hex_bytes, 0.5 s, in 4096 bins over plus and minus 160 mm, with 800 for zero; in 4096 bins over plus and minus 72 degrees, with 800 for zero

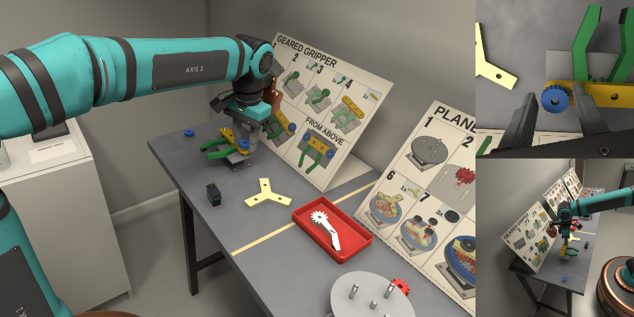R 34 481 695, 0 100 0, -75 0 66, 40. Camera 568, 2 61 79, 100 -3 0

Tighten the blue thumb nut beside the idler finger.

7F97FE804807807175A38
